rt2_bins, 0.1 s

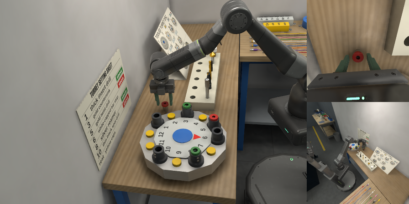R 665 -187 47, 0 0 -100, -95 31 0, 52. Base. Camera 781 919 895, -5 -80 -60, -98 16 -13

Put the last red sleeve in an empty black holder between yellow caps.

0 128 128 127 128 128 128 206 128 128 128
